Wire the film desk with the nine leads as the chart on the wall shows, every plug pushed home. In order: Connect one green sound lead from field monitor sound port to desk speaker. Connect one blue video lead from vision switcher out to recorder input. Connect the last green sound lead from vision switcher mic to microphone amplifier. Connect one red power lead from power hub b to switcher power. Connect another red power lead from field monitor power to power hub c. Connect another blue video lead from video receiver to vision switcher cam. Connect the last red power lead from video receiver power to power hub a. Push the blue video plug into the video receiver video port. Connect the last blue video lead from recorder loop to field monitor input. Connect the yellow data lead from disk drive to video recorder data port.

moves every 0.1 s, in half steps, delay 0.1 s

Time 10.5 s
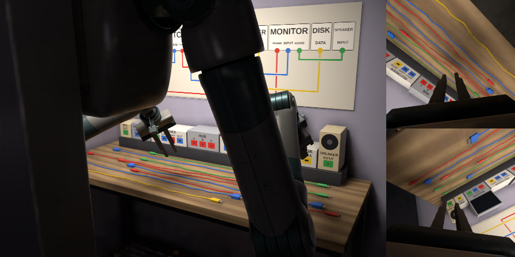C515 R579590507541566563457453577025e537587391 L479607574528582549411541483025e382577515

R495506485497504503500
hold
hold
hold
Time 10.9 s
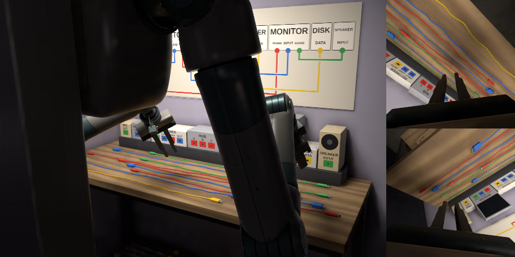C515 R577593501541570559463454581025e534588389 L479607574528582549410541483025e382576515

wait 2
L499496496
R499496498
hold
L499498496
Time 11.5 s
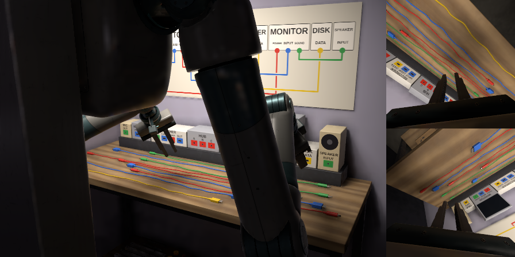C515 R577593501541570559463454581025e534588390 L479607574528582549410541483025e382576515

R499498496
hold
hold
B502503500
B507513498
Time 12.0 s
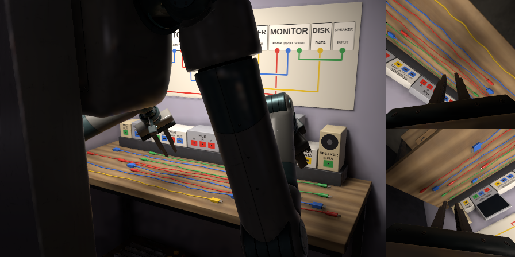C515 R577593501541570559463454581025e534588389 L478607574528582549410541483025e382576515

B514526496
R494500508 B520537495
B525545494
B527550494
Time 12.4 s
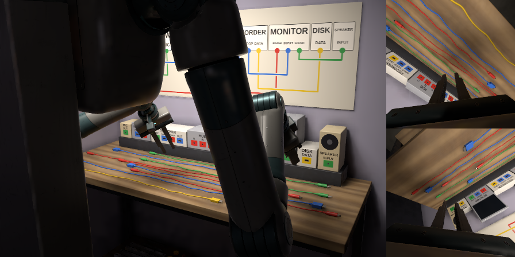C515 R572593512541570558464454581025e529588399 L475606586529582549410541484025e379576526

B527550494
B525545494
B520537495
B514526496
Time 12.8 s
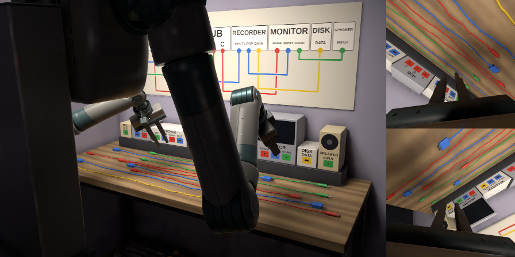C515 R564593533543570557465454582025e519588420 L468607609530582548410541486025e371576550

B507512498
hold
hold
hold
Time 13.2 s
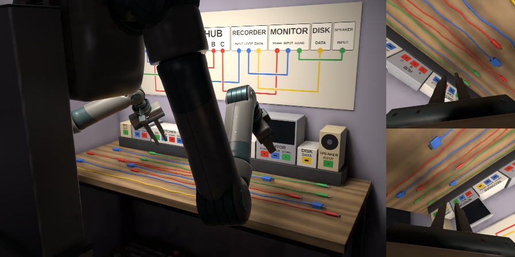C515 R563593537543570557466454582025e516588426 L467607613530582548410541486025e369577557

hold
hold
hold
hold
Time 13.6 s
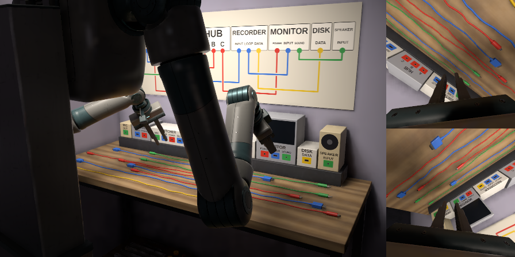C515 R563593537543570557466454582025e516588426 L467607613530582548410541486025e369576557

hold
hold
hold
hold
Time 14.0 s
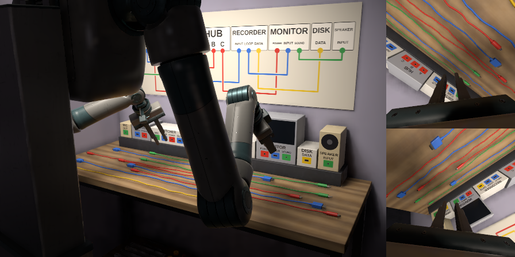C515 R563593536543570557466454582025e516588427 L467607612530582548410541486025e369576557

hold
E488502
E464507
E438512
E426514
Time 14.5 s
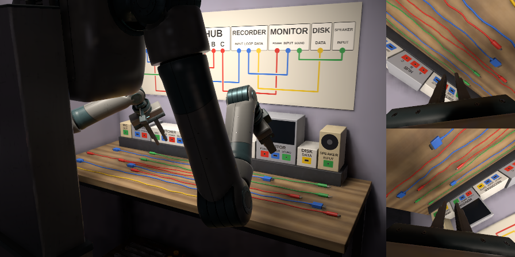C515 R563593537543570557466454582025e516588427 L467607613530582548410541486025e369576557

E437511
hold
hold
hold
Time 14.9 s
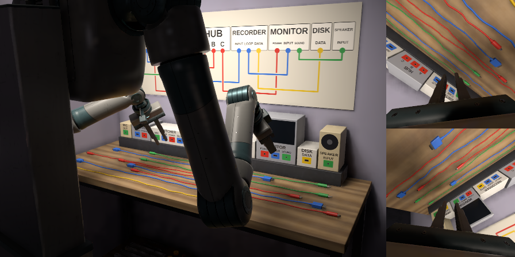C515 R563593537543570557466454582025e516588427 L467607613530582548410541486025e369576557

hold
hold
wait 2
R509502498497504503493 L494498502498496501491
R522506498495510507500 L488498507497490503500
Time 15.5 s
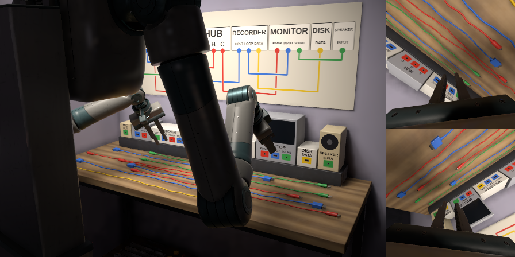C515 R563593537543570557466454582025e516588427 L467607613530582548410541486025e369576557

R543512499492518512500 L478498518495482504500
R560520500488526517500 L469500528494474508500
R572524500488530523500 L464500538491466508500
R578526501486534527500 L460500543491462508500
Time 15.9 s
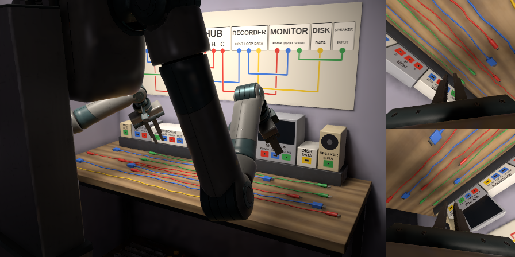C515 R571596537543576549478456587018e518588433 L463607616522585548411538475016e371577558

R580524499487536529500 L460500546489460506500
R580524499489536527500 L460500549491460505500
R578524498492536528500 L461498550491460502500e536496522
R577524499494536528500 L462500552490460500500
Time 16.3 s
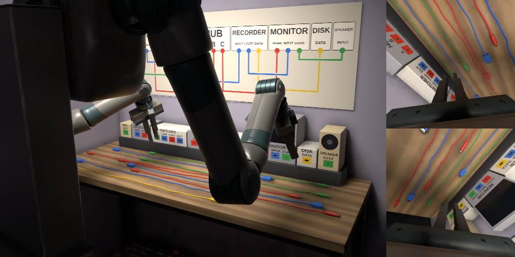C515 R584600537538586534504461592018e523585447 L457607625509588547418533453016e378578559

R577524499496536529500 L464500558492458499500
R577526502498536530500 L469504559492458499500
R576536505500536528500 L474516560490460500500
R572548508502534527500 L482534556487464503500
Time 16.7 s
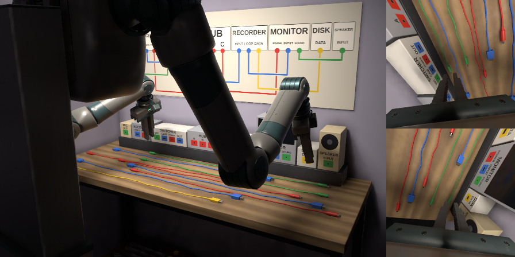C515 R598605537529592525530466589018e530580459 L451608635498591542433530432016e384577563

R558562514503528523500e533468540 L492550548484472506500
R542568517504522517500 L500560538484480508500
R527564517503516510500 L505554525486488509500
R516552513502510506500 L506542513488492507500
